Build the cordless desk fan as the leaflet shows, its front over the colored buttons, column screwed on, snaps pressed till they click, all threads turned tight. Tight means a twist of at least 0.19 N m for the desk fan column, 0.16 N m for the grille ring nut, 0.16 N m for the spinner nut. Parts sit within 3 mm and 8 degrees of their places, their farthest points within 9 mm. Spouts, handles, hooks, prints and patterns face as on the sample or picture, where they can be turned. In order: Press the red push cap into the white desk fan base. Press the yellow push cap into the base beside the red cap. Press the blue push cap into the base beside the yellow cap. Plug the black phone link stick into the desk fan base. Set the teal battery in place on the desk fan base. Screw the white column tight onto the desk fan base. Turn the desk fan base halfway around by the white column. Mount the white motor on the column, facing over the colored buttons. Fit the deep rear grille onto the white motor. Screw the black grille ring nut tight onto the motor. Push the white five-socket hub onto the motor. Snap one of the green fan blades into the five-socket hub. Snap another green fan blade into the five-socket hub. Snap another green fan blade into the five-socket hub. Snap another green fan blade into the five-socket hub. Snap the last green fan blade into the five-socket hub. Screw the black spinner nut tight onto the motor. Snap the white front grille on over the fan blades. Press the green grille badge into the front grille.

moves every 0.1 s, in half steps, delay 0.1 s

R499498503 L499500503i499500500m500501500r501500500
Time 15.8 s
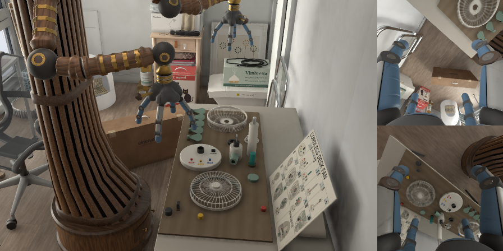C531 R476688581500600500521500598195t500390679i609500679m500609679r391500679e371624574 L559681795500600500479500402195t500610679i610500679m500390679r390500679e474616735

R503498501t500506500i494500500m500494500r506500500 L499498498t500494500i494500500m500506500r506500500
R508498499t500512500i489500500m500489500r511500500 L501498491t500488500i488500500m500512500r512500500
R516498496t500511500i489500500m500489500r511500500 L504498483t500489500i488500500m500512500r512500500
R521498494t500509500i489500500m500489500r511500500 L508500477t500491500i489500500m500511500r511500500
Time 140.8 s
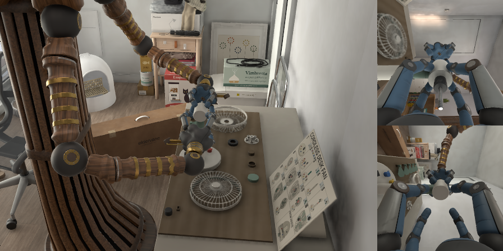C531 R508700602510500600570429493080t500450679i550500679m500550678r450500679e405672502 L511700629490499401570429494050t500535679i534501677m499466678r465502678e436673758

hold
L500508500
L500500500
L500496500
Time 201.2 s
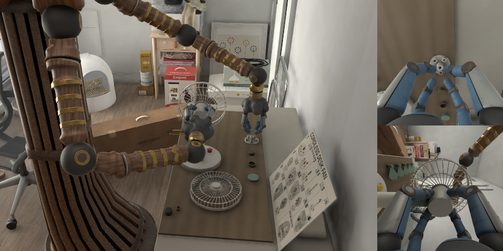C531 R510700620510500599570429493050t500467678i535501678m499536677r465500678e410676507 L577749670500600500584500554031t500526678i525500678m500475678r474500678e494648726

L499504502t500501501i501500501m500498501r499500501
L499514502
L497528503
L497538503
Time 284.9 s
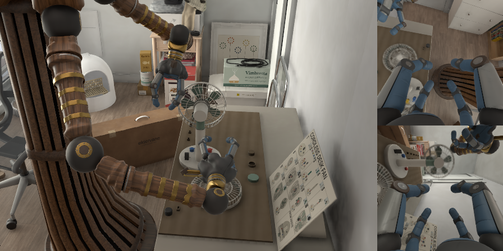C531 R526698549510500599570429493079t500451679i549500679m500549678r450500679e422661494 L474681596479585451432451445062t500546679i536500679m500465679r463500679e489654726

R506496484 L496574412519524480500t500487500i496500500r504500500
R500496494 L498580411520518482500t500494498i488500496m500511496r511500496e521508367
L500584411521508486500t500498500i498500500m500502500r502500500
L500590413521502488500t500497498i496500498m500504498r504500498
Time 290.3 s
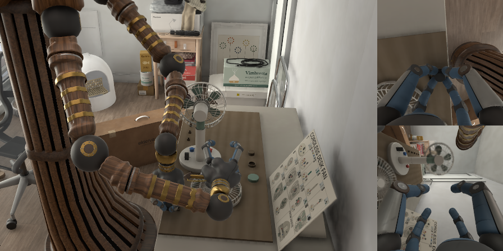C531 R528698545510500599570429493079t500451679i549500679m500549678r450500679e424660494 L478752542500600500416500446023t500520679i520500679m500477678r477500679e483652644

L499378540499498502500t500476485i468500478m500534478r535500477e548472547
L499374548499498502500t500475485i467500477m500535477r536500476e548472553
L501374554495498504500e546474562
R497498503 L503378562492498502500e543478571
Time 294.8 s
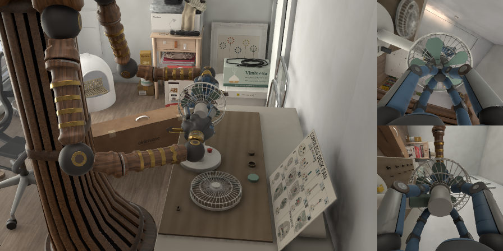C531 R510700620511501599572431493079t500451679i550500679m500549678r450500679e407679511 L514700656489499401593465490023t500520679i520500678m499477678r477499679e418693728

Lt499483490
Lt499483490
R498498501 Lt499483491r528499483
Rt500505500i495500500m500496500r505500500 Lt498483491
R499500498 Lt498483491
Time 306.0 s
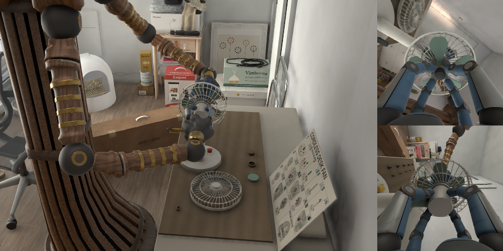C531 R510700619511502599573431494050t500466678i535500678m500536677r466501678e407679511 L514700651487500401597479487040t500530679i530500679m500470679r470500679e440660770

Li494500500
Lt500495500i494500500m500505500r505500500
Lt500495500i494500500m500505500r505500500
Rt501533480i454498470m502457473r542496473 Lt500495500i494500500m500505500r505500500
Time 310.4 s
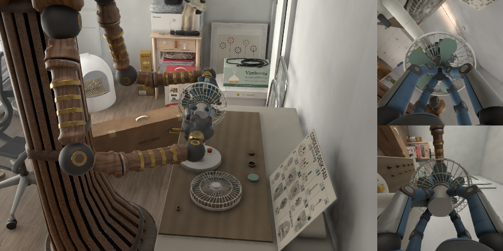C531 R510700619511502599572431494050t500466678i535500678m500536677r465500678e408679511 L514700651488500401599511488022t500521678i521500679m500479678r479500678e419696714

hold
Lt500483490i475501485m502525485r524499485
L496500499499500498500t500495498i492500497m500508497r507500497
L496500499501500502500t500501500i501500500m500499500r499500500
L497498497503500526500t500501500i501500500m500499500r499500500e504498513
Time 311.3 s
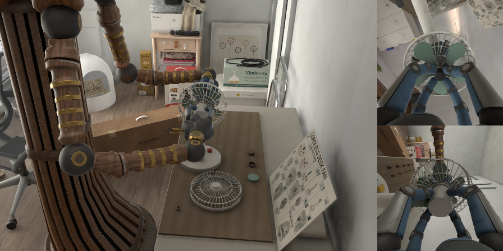C531 R510700619511502599572431494050t500466678i535500678m500536677r465500678e408679511 L514700651487500401579561490031t500525678i525500678m500474678r475500678e419695721

L496498501512500594500t500504501m500496501r496500501e503492524
L498498501512500594500i502500500
L498498501512500594500e506490527
L498498499510500595500
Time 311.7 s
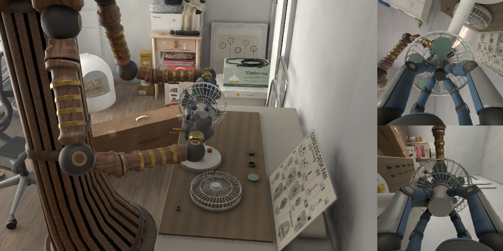C531 R510700619511502599572431494050t500466678i535500678m500536677r465500678e408679511 L514700650488500401510600499040t500529679i530500679m500470679r471500679e419693725

L496498501512500594500e506490529
L496498501512500594500
L498500501513500596500e509488533
L498500501511500599500
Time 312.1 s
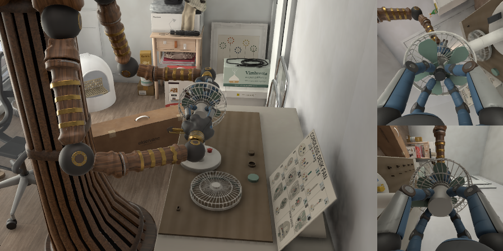C531 R510700619511502599572431494050t500466678i535500678m500536677r465500678e408679511 L514700650488500401449586506039t500529679i530500679m500470679r471500679e419691732

L496498501511502599500e512486534
L498498501511500599500
L498498501513500598500e513482538
L496498499511500599500
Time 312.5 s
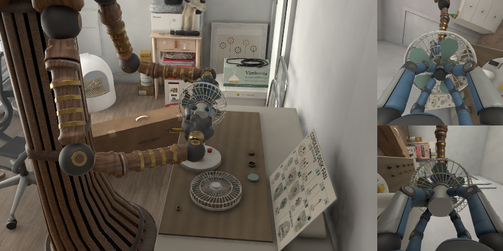C531 R510700619511502599572431494050t500466678i535500678m500536677r465500678e408679510 L514700651487500401402518512039t500529679i530500679m500470679r471500679e421688739

L498498501511500599500e515478537
L498500501511500599500
L498500501514500600500e518474543
L498500501513500598500
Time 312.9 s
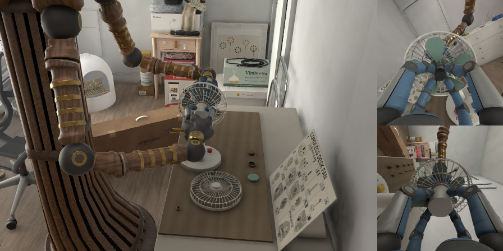C531 R510700619511502599572431494050t500466678i535500678m500536677r465500678e408679511 L514700650487500401417445510039t500529679i530500679m500470679r471500679e424683748

Rt501534480m502458474r541495475 L496498501511500590500e519474538
Rt501534480 L498498501509500583500
Rt501534480 L498498499510500587500e514482521
Rt501533480 L498500499513500596500
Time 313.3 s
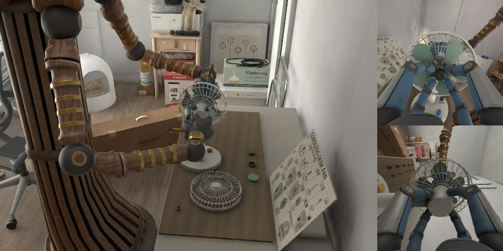C531 R510700619511502599572431494050t500466678i535500678m500536677r465500678e407679510 L514700650487499401471405504039t500529679i530500679m500470679r471500679e427678755

Rt501533480 L498498501514500602500
Rt501534480 L496498501513500604500e530460541
Rt501534480 L498498501514500608500
Rt501534479i453497469 L498500501514500610500
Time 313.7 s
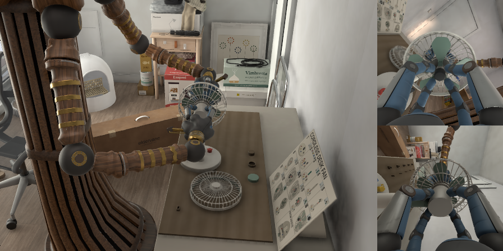C531 R510700619511502599572431494050t500466678i535500678m500536677r465501678e407679511 L514700651487500401549413494039t500529679i530500679m500470679r471500679e433669764

L498500499515500612500e542450538
L498498499513500613500
L498498501513500613500e549442534
L498498501515500612500
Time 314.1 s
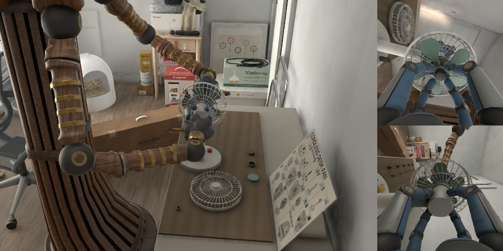C531 R510700619511502599572431494050t500466678i535500678m500536677r465501678e407679510 L514700651487499401597481488039t500529679i530500679m500470679r471500679e442658772

L498498501513500596500
L498498499506500552500
hold
hold
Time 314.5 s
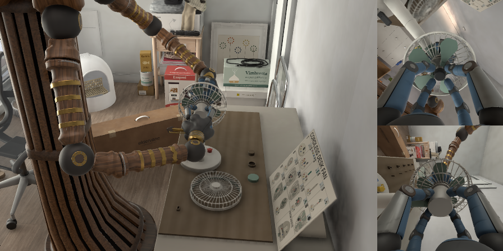C531 R510700619511502599572431494050t500466678i535500678m500536677r465501678e407679510 L514700651488499401598515488039t500529679i530500679m500470679r471500679e448651775

Lt500498500i499500500m500502500r501500500
Lt500495500i496500500m500505500r505500500
Lt500495500m500505500
Lt500495500i495500500m500505500r505500500
Lt500495500i495500500m500506500r505500500
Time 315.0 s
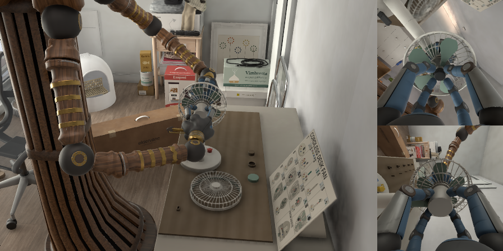C531 R510700619511502599572431494050t500466678i535500678m500536677r465501678e407679510 L514700651488499401598515488031t500525679i527500679m500474679r474500679e448652775

Lt500495500i495500500m500506500r505500500
Lt500500499i495500500m500501499r505500500
Lt500496498i496500498m500506497r505500498
Lt500486493i483500491m500520489r518500490
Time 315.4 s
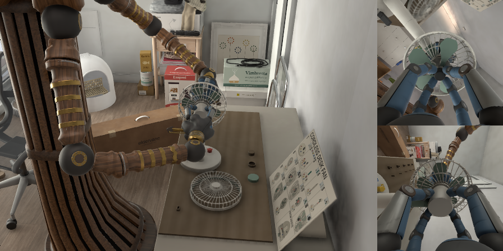C531 R510700619511502599572431494050t500466678i535500678m500536677r465501678e407679510 L514700651488499401598515488026t500522679i523500679m500477679r478500680e448651775

Rt501534479 Lt500477487i471500481m500532480r530500480
Rt501534479 L498500499501500498500t500474484i466500476m500537475r535500475
Rt501534480 L496498499498500478500i467500477r534500476e482524488
Rt501534480 L496498501495500452500t500476485r533500477e465544479
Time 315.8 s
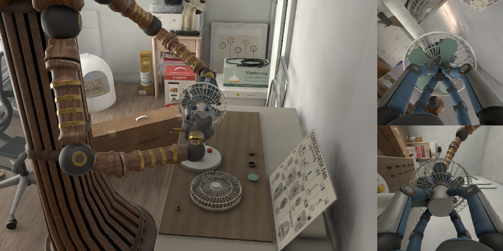C531 R510700619511502599573431494050t500467678i535500678m500536677r465501678e408679510 L514700651488499401599503488023t500520679i522500678m500478679r479500678e446653774

Rt501534479 L496498501491500424500
Rt501534480 L498498501488500399500
Rt501534480 L498500501487500389500
Rt501534480 L498500501487500387500e464552460
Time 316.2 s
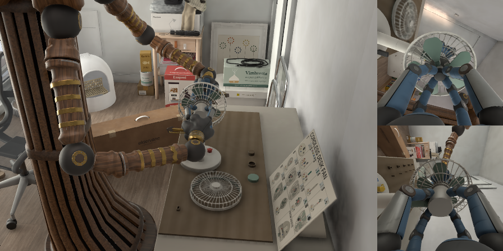C531 R510700620511502599572431494050t500467678i535500678m500536677r465501678e408679510 L514700651488500401581442490023t500521679i522500678m500478679r479500678e436665767

Rt501534480 L498500501485500388500
Rt501534480 L498500501486502390500
Rt501534480 L498500501487500394500e478540458
Rt501534480r540494476 L498498501487500396500
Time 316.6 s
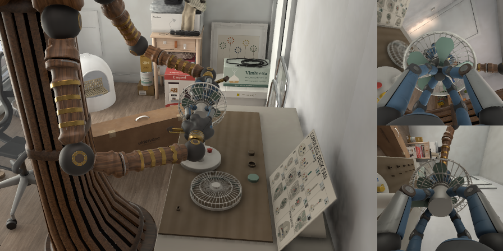C531 R510700620511503599572431494050t500467678i535500678m500536677r465501678e408679510 L514700651487500401511401499023t500521679i522500678m500478679r479500678e429675758

Rt501534480 L498498501489500401500e487524470
Rt501534480 L498498501490500412500e493518475
Rt501534479 L498498501489500416500
Rt501534479 L498498501488500412500e492524465
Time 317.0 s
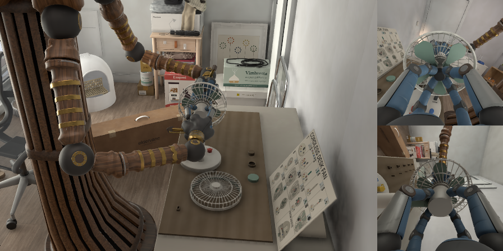C531 R510700620511502599572431494050t500466678i535500678m500536677r465500678e408679510 L514700651488500401445417507023t500521679i522500678m500478679r479500678e425681751

Rt501534479 L498498501487500404500
Rt501534479 L498498501488500399500i467501478m501536476r533499477
Rt501534479 L498498501488500399500e495520462
Rt501534479 L498498501487502402500
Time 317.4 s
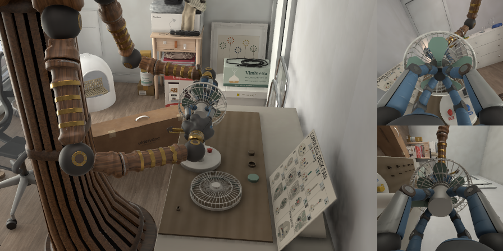C531 R510700619511502599572431494050t500466678i535500678m500536677r465500678e407679511 L514700650488500401403477512023t500521679i522500678m500478679r479500678e421686742

Rt501534479 L498498501487502402500
Rt501534479 L498498501486500400500e497516466
Rt501534479 L498498501488500399500
Rt501534479 L498498501489500401500
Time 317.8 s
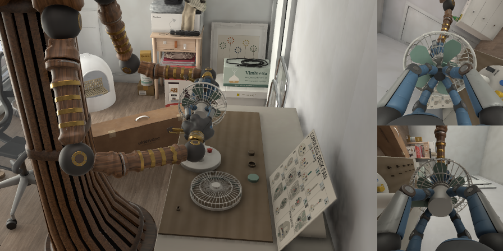C531 R510700619511502599572431494050t500466678i535500678m500536677r465500678e407679511 L514700650487500401414550511023t500521679i522500678m500478679r479500678e420690734

Rt501534479 L498498501487500404500e501510473
Rt501534479 L496498501487500404500
Rt501534479 L497498503487500404500
Rt501534479 L498498501488500406500e505506480
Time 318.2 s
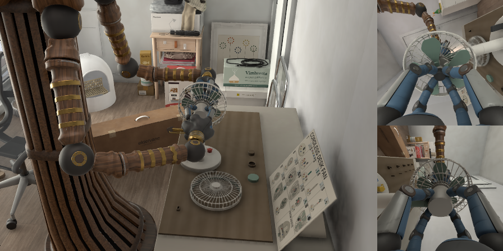C531 R510700619511502599572431494050t500466678i535500678m500536677r465500678e408679511 L514700650487500401470595504023t500521679i522500678m500478679r479500678e419693727

Rt501534479 L498498501488500406500
Rt501534479 L497498503488500406500
Rt501534479 L496498501488500406500e504506484
Rt501534479 L496498501490500405500
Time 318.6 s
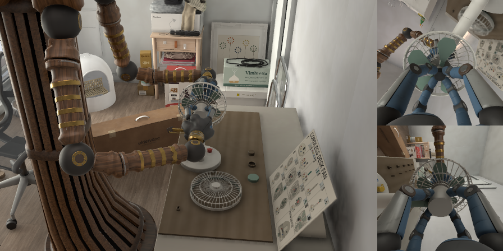C531 R510700619511502599572431494050t500466678i535500678m500536677r465500678e408679511 L514700650487500401539592495023t500521679i522500678m500478679r479500678e419694722

Rt501534479 L497498503489500403500
Rt501534479 L498498501487500404500e505502488
Rt501534479 L498498501488502406500
Rt501534479 L496498501488500406500
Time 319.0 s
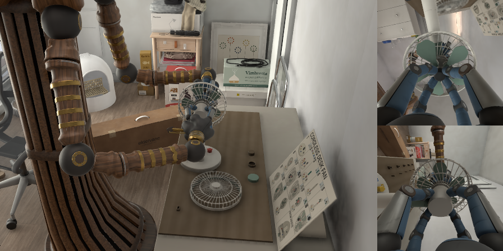C531 R510700619511502599572431494050t500466678i535500678m500536677r465500678e408679511 L514700650487500401590542488023t500521679i522500678m500478679r480500678e419695718

Rt501534479 L496500501491500430500
Rt501534479 L496500501495500468500
Rt501534479
Rt501534479
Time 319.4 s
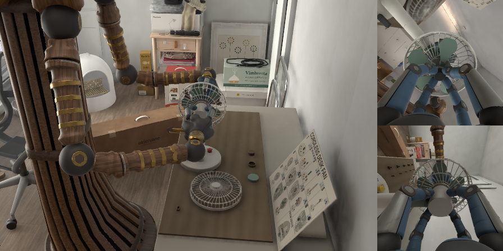C531 R510700619511502599572431494050t500466678i535500678m500536677r465501678e408679511 L514700650487500401599511487023t500521679i522500678m500478679r479500678e419696715

Rt501534479 Lt500477486i469500480m501534478r532499479
Rt501534479 L498498501501500498500t500489494i484500491m501517491r516500491
Rt501534479 L498498501501500496500t500501500i499500500m500501500r501500500
Rt501534479 L496500501501500512500i501500500m500499500r499500500
Rt501534479 L496500501505500540500t500501500i501500500m500499500r499500500
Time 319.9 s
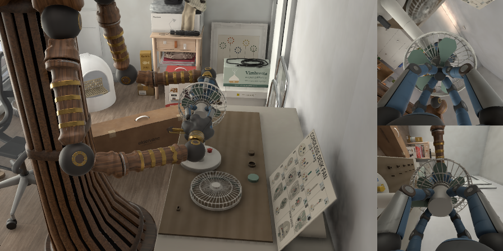C531 R510700619511502599572431494050t500466678i535500678m500536677r465500678e408679510 L514700650487500401598518488027t500523679i524500679m500476680r477499679e419696715

Rt501534479 L498498501508500566500t500501499i502500499m500498499r499500499e503492534
Rt501534479 L498498501511500584500t500503499i503500499m500497499r498500499e504486551
Rt501534479 L496500501511500592500t500507499i507500500m499494499r493501499
Rt501534479 L496498501512500594500t500506500r493501500e505492526
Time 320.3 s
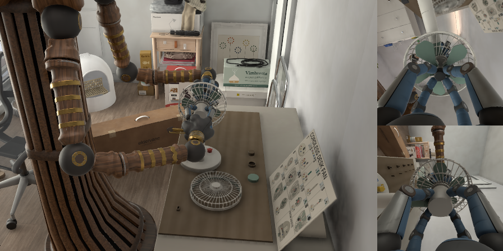C531 R510700619511502599572431494050t500466678i535500678m500536677r465500678e408679511 L514700650487500401574567491033t500526678i527500678m500473678r475499678e419694722

Rt501534479 L498498499512500594500i503500501r495501500
Rt501534479 L498498501512500594500m500499501r498500501e506492529
Rt501534479 L498498499512500594500
Rt501534479 L496500501512500594500e507490531
